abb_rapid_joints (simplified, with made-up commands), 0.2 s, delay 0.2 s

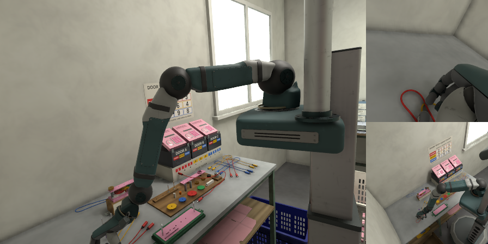R joints -47 81 80 -23 30, 463 484 27, -13 31 -94, 92 40 1, 5, tips 17 32 106, 18 62 108, 7 43 74. Torso joints 824. Camera -76 733 527, 58 -79 -18, -81 -57 -10
MoveAbsJ [-47.4,81.3,79.9,-22.8,30.2], v10, fine, tool0;
g_MoveTo 5.4;
Set_thumb [17.4,32.3,106.1];
Set_index [18.0,62.0,107.9];
Set_middle [6.7,43.4,74.0];
Set_torso [823.5];

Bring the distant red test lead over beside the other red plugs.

MoveAbsJ [-47.6,82.0,78.8,-22.7,30.4], v30, fine, tool0;
g_MoveTo 5.1;
Set_thumb [17.5,33.2,106.4];
Set_index [17.9,61.8,108.5];
Set_middle [6.6,43.4,74.1];
